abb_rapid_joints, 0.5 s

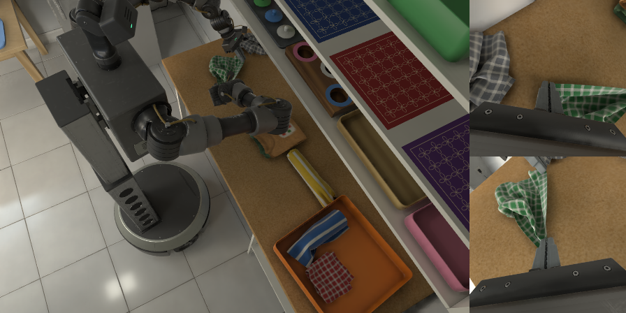R joints 75 15 -113 111 -33 -51 119, 480 19 894, 49 42 -76, 67 -74 2, 2. L joints 76 29 -104 71 -34 8 71, 655 152 884, 25 -52 -82, -89 -45 2, 2. Torso joints 817. Base. Camera -63 -752 2175, 27 35 -90, 82 -57 2
T_ROB_R: MoveAbsJ [75.3,14.9,-113.0,111.3,-32.8,-51.3,118.8], vmax, fine, tool0;
T_ROB_R: g_MoveTo 1.9;
T_ROB_L: MoveAbsJ [76.4,29.3,-103.9,71.3,-34.2,8.4,70.7], vmax, fine, tool0;
T_ROB_L: g_MoveTo 1.9;
Set_torso [817.0];
Set_base [0.0,0.0,0.0];

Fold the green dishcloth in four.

T_ROB_R: MoveAbsJ [78.0,25.1,-116.1,118.7,-15.4,-48.3,95.0], vmax, fine, tool0;
T_ROB_R: g_MoveTo 0.0;
T_ROB_L: MoveAbsJ [74.1,40.7,-99.3,86.1,-27.0,7.5,69.6], vmax, fine, tool0;
T_ROB_L: g_MoveTo 0.0;
